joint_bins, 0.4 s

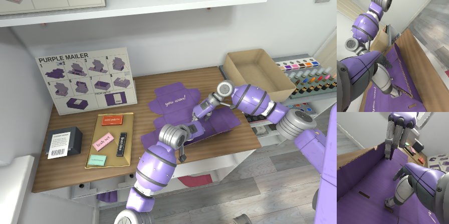R joints 108 22 -72 56 104 -73 -63, 619 -50 817, 0 0 -100, 0 100 0, 42, tips 14 9 124, 15 88 126, 6 44 73, -10 41 64. L joints 89 38 -51 104 78 -66 -41, 548 40 870, 32 -10 -94, -4 99 -12, 49, tips 14 -3 124, 15 -91 125, 6 -44 75, -10 -40 66. Torso joints 319. Base. Camera 269 273 1548, 53 -22 -82, -39 -92 0

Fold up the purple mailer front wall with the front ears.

128 128 128 128 128 128 128 127 128 128 128 128 128 128 128 128 128 128 128 128 123 127 122 145 123 125 131 124 128 128 128 128 128 128 128 128 128 128 128 128 128 128 128 128
